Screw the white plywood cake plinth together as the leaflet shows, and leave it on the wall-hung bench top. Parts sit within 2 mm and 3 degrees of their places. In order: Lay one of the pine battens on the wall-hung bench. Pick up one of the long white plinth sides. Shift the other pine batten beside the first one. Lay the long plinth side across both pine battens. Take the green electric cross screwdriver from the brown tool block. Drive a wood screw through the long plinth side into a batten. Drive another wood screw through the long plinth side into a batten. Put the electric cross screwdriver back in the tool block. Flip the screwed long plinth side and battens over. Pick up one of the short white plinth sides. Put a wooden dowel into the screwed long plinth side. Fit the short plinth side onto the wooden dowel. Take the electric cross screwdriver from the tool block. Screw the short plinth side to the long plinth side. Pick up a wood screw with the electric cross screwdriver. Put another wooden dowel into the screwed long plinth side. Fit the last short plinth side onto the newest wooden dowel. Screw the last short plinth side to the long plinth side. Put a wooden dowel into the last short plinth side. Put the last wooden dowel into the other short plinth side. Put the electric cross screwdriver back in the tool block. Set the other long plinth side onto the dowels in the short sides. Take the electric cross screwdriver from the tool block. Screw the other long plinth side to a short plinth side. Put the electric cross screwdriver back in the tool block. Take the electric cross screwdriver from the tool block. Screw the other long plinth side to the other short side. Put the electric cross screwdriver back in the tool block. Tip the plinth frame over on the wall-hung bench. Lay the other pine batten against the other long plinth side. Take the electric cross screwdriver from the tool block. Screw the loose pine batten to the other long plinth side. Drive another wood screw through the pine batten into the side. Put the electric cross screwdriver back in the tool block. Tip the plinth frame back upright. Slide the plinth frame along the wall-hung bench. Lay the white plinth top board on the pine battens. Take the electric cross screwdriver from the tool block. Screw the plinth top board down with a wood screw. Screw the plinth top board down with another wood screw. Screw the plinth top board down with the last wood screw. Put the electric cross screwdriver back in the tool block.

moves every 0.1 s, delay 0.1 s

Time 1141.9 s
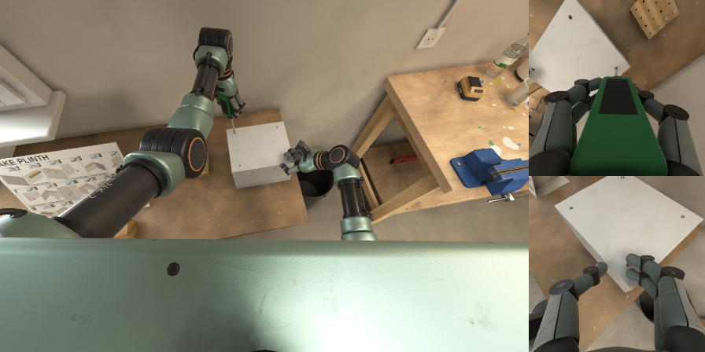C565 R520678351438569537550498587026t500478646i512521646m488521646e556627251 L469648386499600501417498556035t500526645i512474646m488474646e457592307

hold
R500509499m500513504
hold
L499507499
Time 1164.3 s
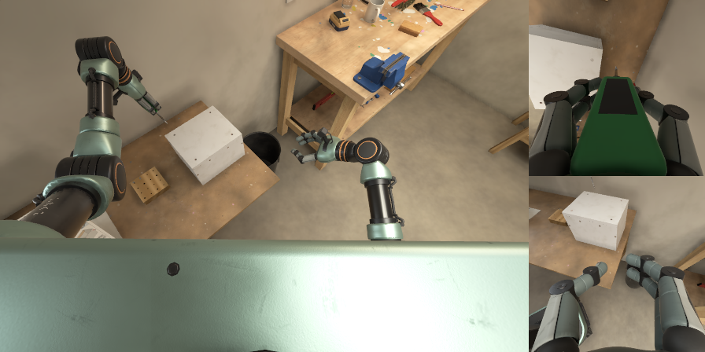C565 R528655351430556545550492586026t500478646i512521647m488522647e570627244 L402644388497597525421483558035t500526645i512474646m488474646e415600295

L549475512500488492500
L552478508498487492500
L552482503496486493500
L554486499494485494500
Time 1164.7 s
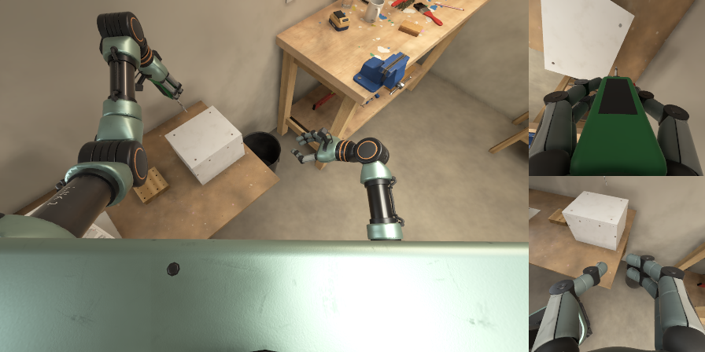C565 R528655350430556545550492586026t500478646i512521647m488522647e569627244 L423635394503597524410493543035t500526645i512474646m488474646e426597302

L555491495493485494500
L551497491492486496500
L549501488491487498500
L544504486492489500500
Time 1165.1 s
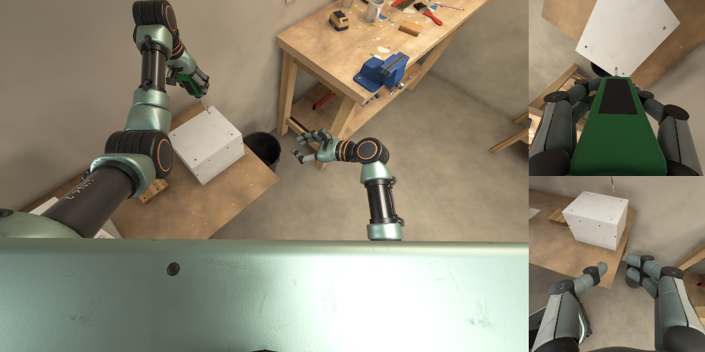C565 R528655350430556545550492586026t500478646i512521647m488522647e569627244 L445633392506599514403503522035t500526645i512474646m488474646e439594305

L537506486493491502500
L531508486494493502500
L525507487495495502500
L519506488496497503500
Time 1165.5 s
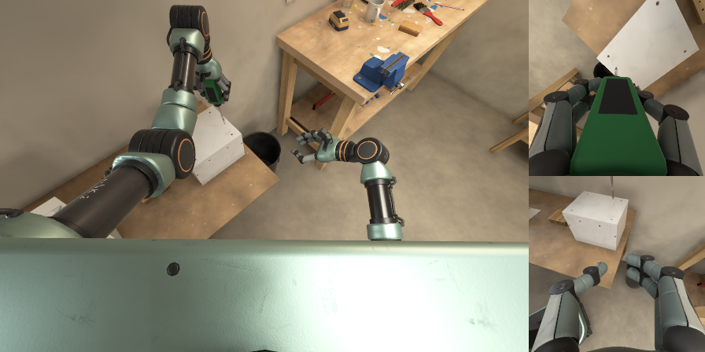C565 R528655350430556545550492586026t500478646i512521647m488522647e569627244 L460636386502600505400502510035t500526645i512474646m488474646e450593305

L515506490497498503500
L510504493498498502500
L507502494m500535484
hold
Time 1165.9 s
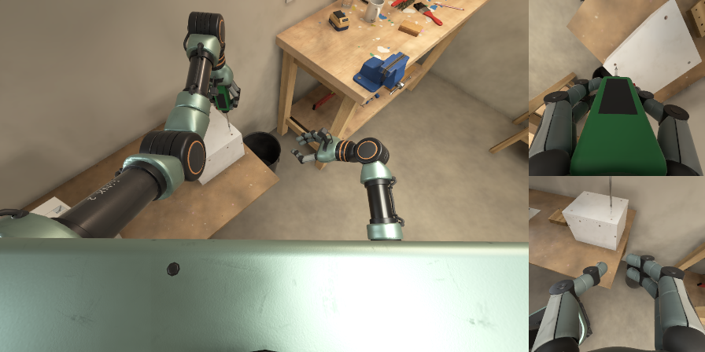C565 R528655350430556545550492586026t500478646i512521647m488522647e569627244 L466639383498600500400498506035t500526645i512474646m488474646e456593304

L501498498500500500500
hold
hold
L499498498
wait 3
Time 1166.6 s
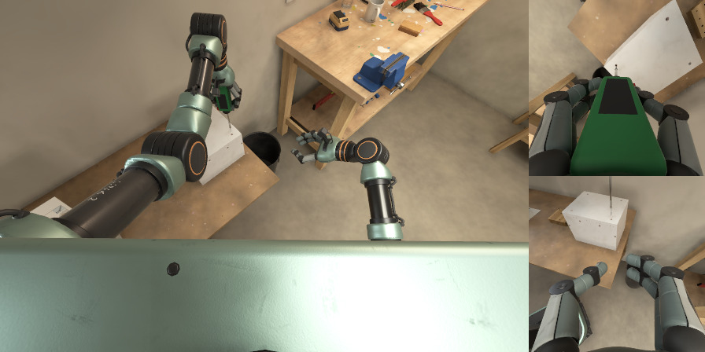C565 R528655350430556545550492586026t500478646i512521647m488522647e569627244 L467639383498600500400498506035t500526645i512474646m488474646e457593304

hold
hold
L498498498
hold
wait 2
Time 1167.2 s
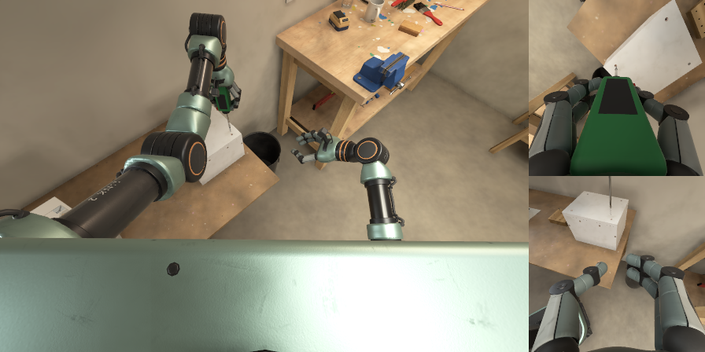C565 R528655350430556545550492586026t500478646i512521647m488522647e569627244 L466639383498600500400498506035t500526645i512474646m488474646e457594304

L499500498
L499501498
L499501499
L499500499
hold
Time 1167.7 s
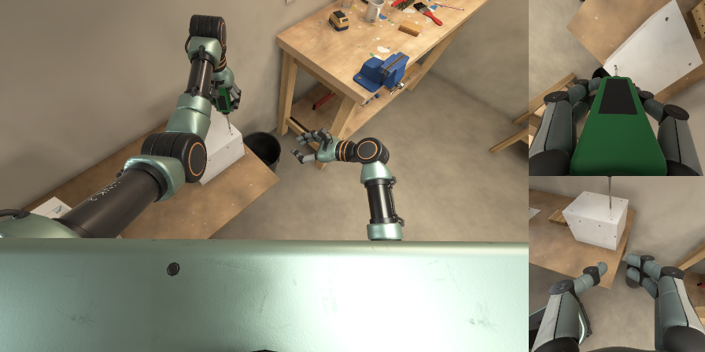C565 R528655350430556545550492586026t500478646i512521646m488522647e569627244 L466641383498600500400498506035t500526645i512474646m488474646e456594304

hold
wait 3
L500498498
L501499498
L502501498
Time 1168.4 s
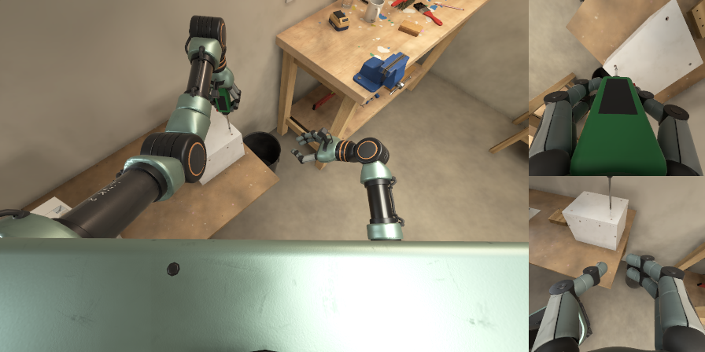C565 R528655350430556545550492586026t500478646i512521647m488522647e569627244 L466641383498600500400498506035t500526645i512474646m488474646e456594304

L502503498
L501503499
L500502499
L500502499
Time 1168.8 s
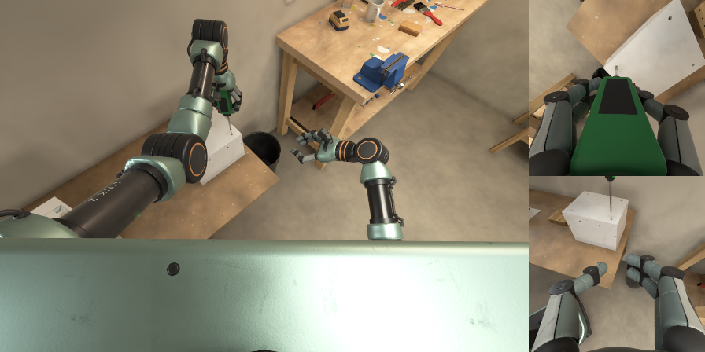C565 R528655350430556545550492586026t500478646i512521647m488522647e569627244 L467643383498600500400498506035t500526645i512474646m488474646e457594304

L499503498
L499503498
L499502498
L500502498
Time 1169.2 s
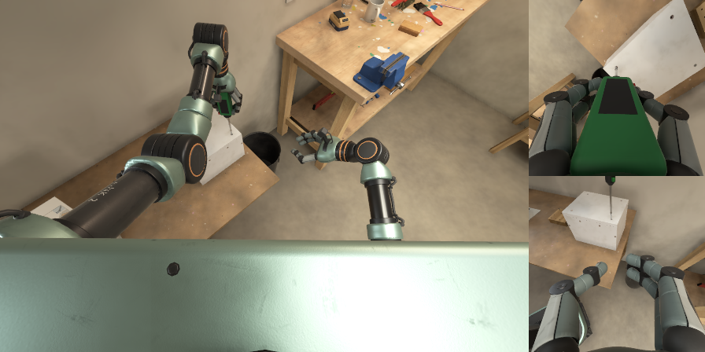C565 R528655350430556545550492586026t500478646i512521647m488522647e569627244 L467645383498600500400498506035t500526645i512474646m488474646e456594304

L500502498
L500502499
L499502499
L499502498
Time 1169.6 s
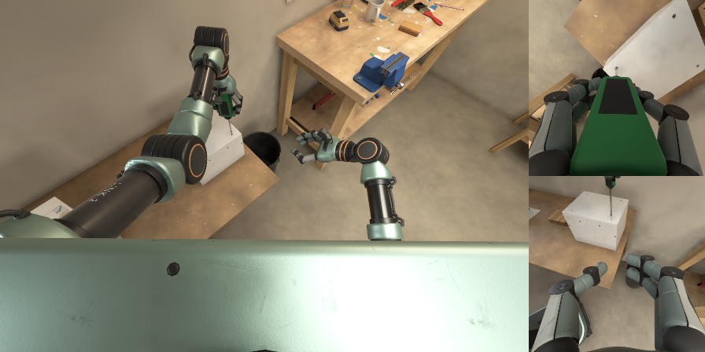C565 R528655350430556545550492586026t500478646i512521647m488522647e569627244 L467647383498600500400498506035t500526645i512474646m488474646e456594303

L499503498
L500503498
L499498498
hold
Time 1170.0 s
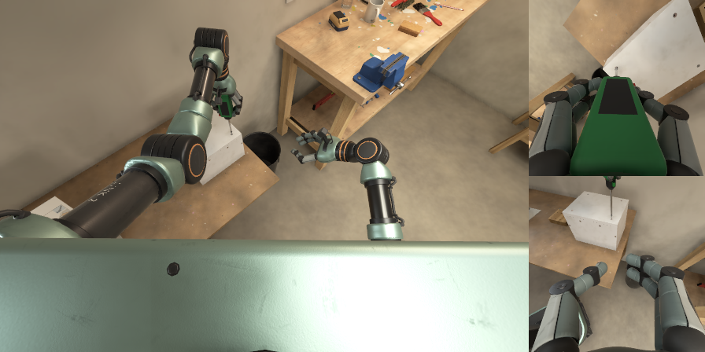C565 R528655351430556545550492586026t500478646i512521647m488522647e569627245 L467647383498600501400498506035t500526645i512474646m488474646e456594304

hold
hold
L500498498
hold
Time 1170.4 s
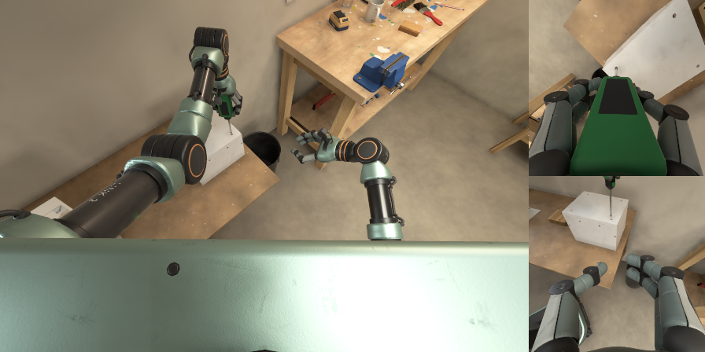C565 R528655351430556545550492586026t500478646i512521647m488522647e569627244 L467647383498600500400498506035t500526645i512474646m488474646e456594303

hold
L500500499
L500502498
L500504498
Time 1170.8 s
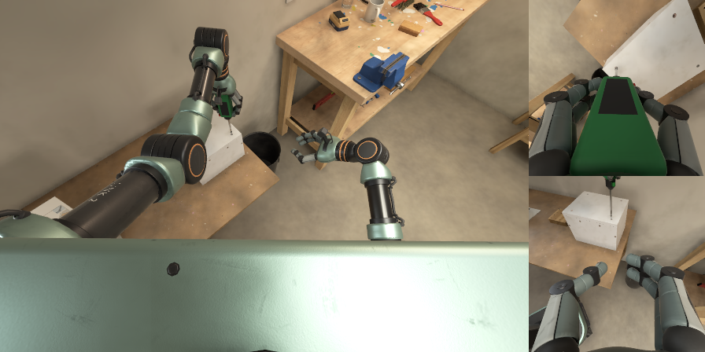C565 R528655351430556545550492586026t500478646i512521647m488522647e569627244 L467647383498600500400498506035t500526645i512474646m488474646e456594304

hold
L499505498
hold
L499506498
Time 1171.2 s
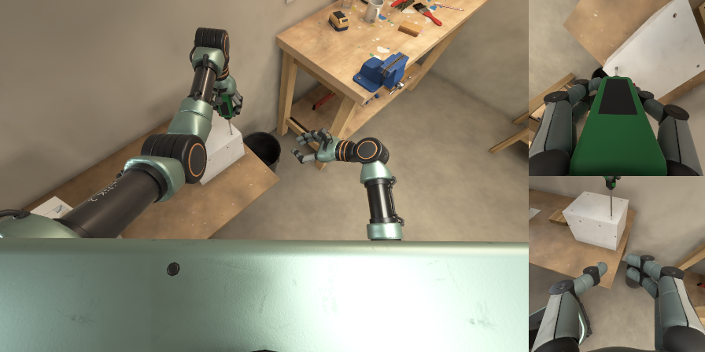C565 R528655351430556545550492586026t500478646i512521647m488522647e569627245 L467647383498600501400498506035t500526645i512474646m488474646e456594304

hold
hold
hold
hold
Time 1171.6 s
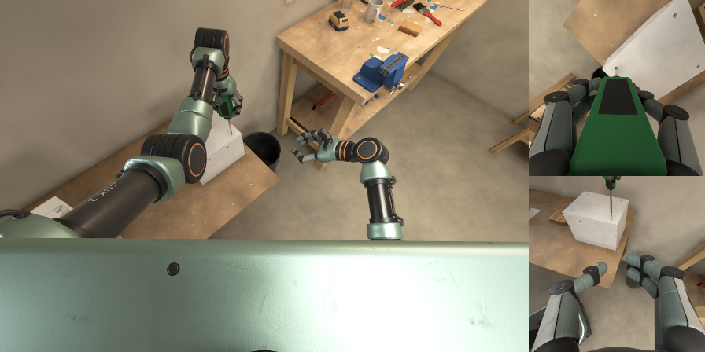C565 R528655351430556545550492586026t500478646i512521647m488522647e569627245 L467648383498600501400498506035t500526645i512474646m488474646e456594305

hold
L499506498
hold
hold
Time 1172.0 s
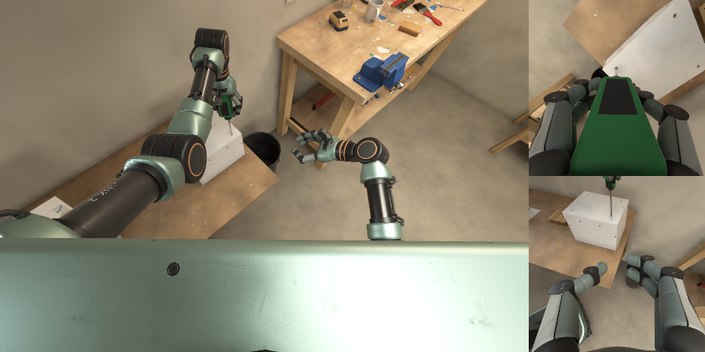C565 R528655351430556545550492586026t500478646i512521647m488522647e569627245 L467648383498600500400498506035t500526645i512474646m488474646e456594304

hold
hold
hold
L500506498
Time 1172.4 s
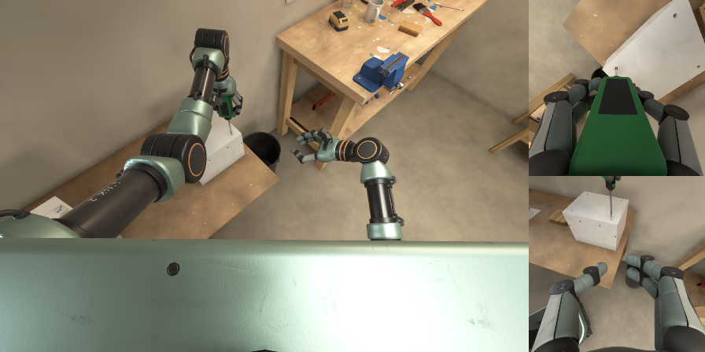C565 R528655351430556545550492586026t500478646i512521647m488522647e569627245 L467648383498600500400498506035t500526645i512474646m488474646e456594304

hold
L499507498
hold
L499507498
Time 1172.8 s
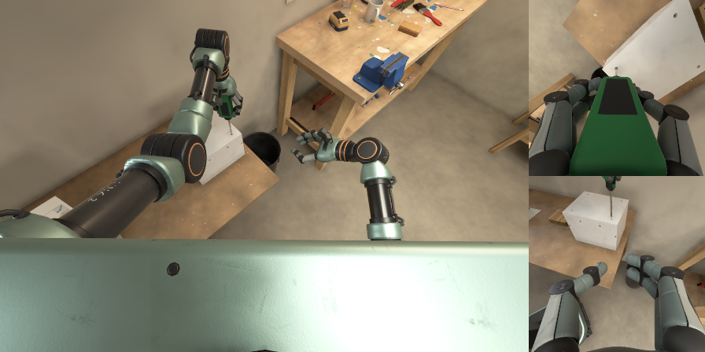C565 R528655351430556545550492586026t500478646i512521647m488522647e569627245 L467648384498600500400498506035t500526645i512474646m488474646e456594305

hold
L499508498
hold
hold
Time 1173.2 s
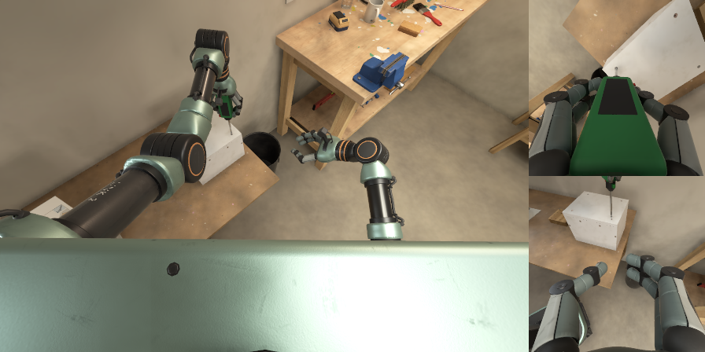C565 R528655351430556545550492586026t500478646i512521647m488522647e569627245 L467648384498600500400498505035t500526645i512474646m488474646e456594305

hold
hold
hold
L500507498
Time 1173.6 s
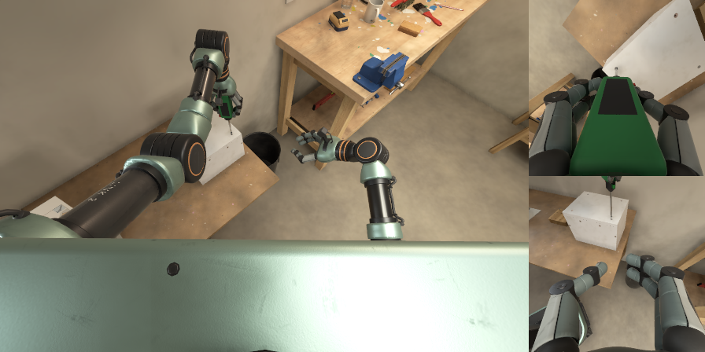C565 R528655351430556545550492586026t500478646i512521647m488522647e569627245 L467649384498600500400498505035t500526645i512474646m488474646e456594305

hold
L499507498
hold
L499507498
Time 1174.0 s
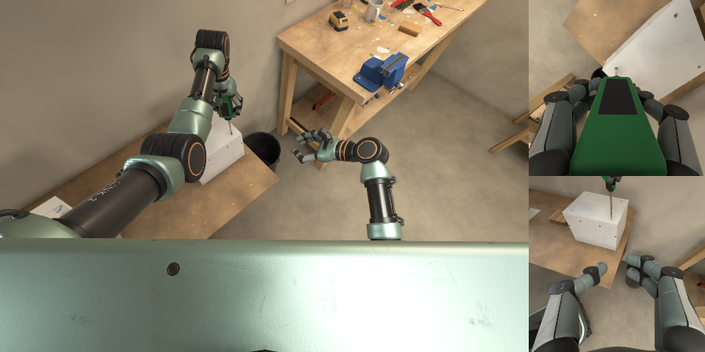C565 R528655351430556545550492586026t500478646i512521647m488522647e569627245 L467649384498600500400498505035t500526645i512474646m488474646e456594305

hold
hold
hold
hold
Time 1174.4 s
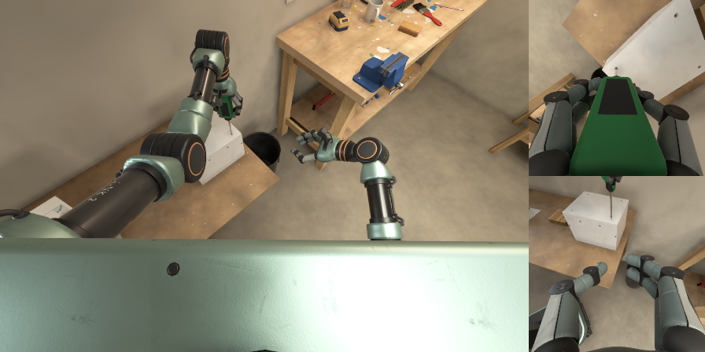C565 R528655351430556545550492586026t500478646i512521647m488522647e569627245 L467649384498600500400498505035t500526645i512474646m488474646e456594305

L500509498
L499512498
L499515498
L499518498
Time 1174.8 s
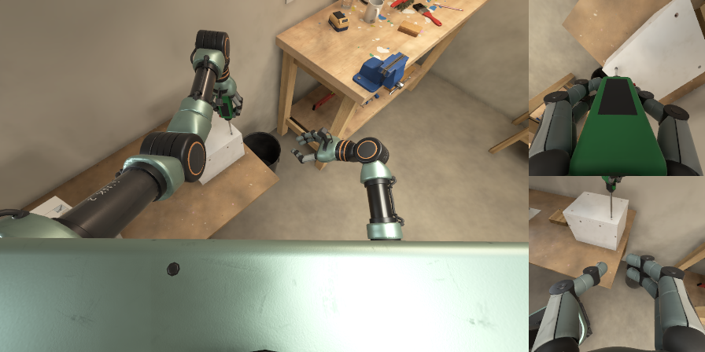C565 R528655351430555546550492586026t500478646i512521647m488522647e569627246 L467649384498600501400498505035t500526645i512474646m488474646e456593306

L499519498
L499521498
L499522498
L499522498
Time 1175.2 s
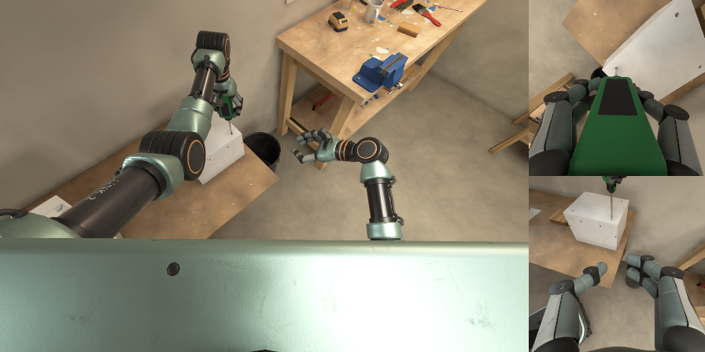C565 R528655352430555546550492586026t500478646i512521647m488522647e569627247 L467650385498600501400498505035t500526645i512474646m488474646e456593307

L499522498
L499523498
hold
hold
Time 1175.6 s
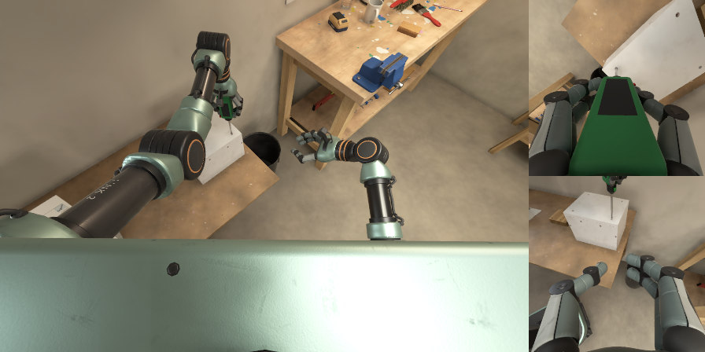C565 R528655352430555546550492586026t500478646i512521647m488522647e569627247 L467650385498600501400498505035t500526645i512474646m488474646e456593307

L498523498
hold
hold
L499523498
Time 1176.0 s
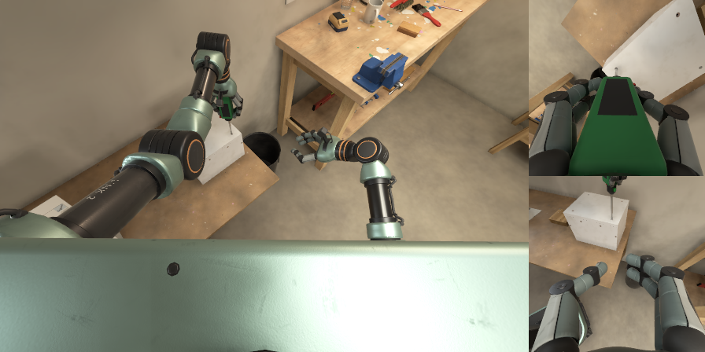C565 R528655352430555546550492586026t500478646i512521647m488522647e569627247 L466650385498600501400498505035t500526645i512474646m488474646e455593307

hold
L499523498
hold
L498523498
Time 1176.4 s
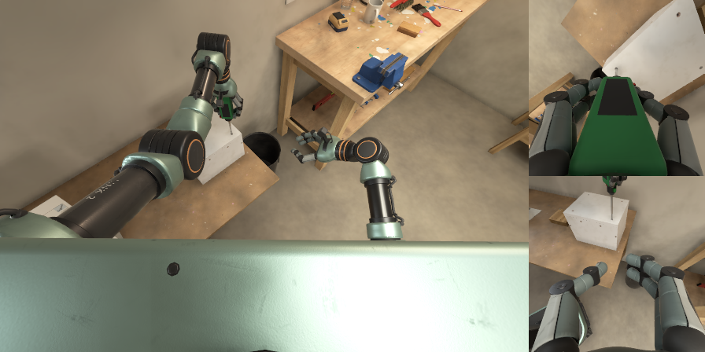C565 R528655352430555546550492586026t500478646i512521647m488522647e569627247 L467651385498600501400498505035t500526645i512474646m488474646e455593307

hold
L499523498
L499523498
hold
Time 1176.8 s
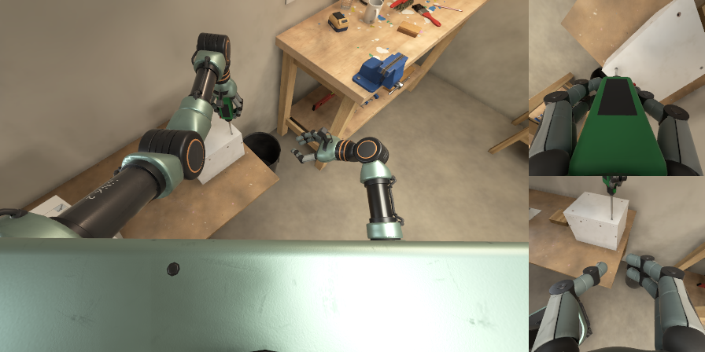C565 R528655352430555546550492586026t500478646i512521647m488522647e569627247 L467651385498600501400498505035t500526645i512474646m488474646e455593308

L498523498
L498523498
L499523498
L499523498
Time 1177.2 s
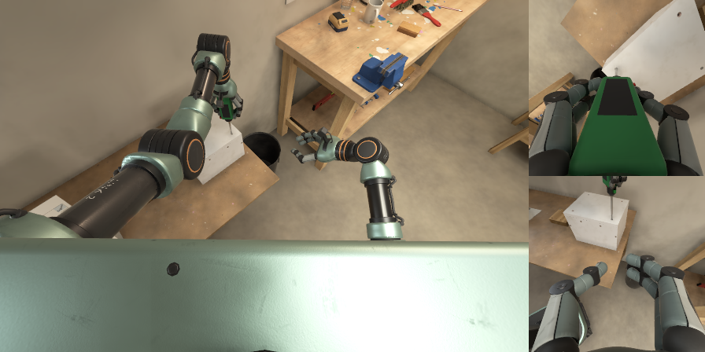C565 R528655352430555546550492586026t500478646i512521647m488522647e569627247 L466651385498600501400498505035t500526645i512473646m488474646e455593308

L499523498
L498523498
L498523498
hold
